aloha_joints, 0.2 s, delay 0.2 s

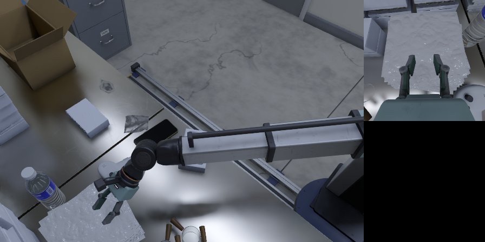R joints 43 83 202 202 39 -47 124, 843 -606 844, 75 -8 -65, -9 -100 1, 44. Torso joints 613. Base. Camera 880 -243 1682, -42 -42 -81, -70 71 0
[0.759, 1.442, 0.202, 0.202, 0.681, -0.828, 2.164, 0.46, 0.613, 0.000, 0.000, 0.000]

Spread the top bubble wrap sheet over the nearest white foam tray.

[0.759, 1.445, 0.202, 0.202, 0.677, -0.832, 2.169, 0.46, 0.613, 0.000, 0.000, 0.000]
